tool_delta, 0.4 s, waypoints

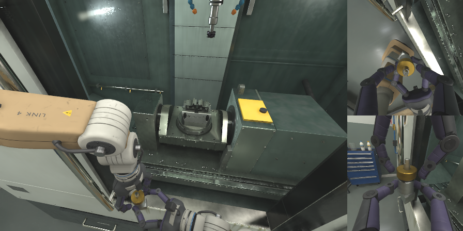R -106 523 191, -91 17 38, 39 0 92, 28, tips 0 -21 145, 0 24 146. L -110 485 193, 0 100 0, 64 0 76, 48, tips 0 32 146, 0 -32 147. Base. Head -15 40. Camera 1627, 0 64 77, 100 0 0

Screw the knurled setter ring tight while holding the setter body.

R502500499490500501485t500531484i500454473 L500500500500500395501i500499500 B500500500
